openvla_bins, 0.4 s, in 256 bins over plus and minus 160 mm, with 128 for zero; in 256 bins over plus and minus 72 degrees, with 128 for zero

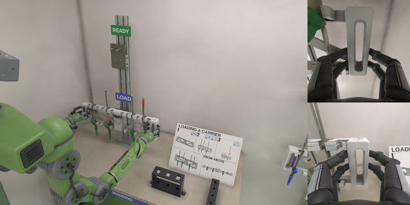R -3 163 1414, 38 -41 83, 92 19 -33, 42, tips 19 -29 146, 18 28 146, -18 28 146, -18 -29 146. L -509 57 1598, 38 -41 83, -92 -19 33, 42, tips 19 28 146, 18 -30 146, -18 -30 146, -18 28 146. Base. Camera 1056, 2 -89 -46

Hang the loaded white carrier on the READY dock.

123 131 117 128 128 128 55 128 128 128 128 128 128 128 128 128 128 128 128 123 131 117 128 128 128 54 128 128 128 128 128 128 128 128 128 128 128 128 128 128 128
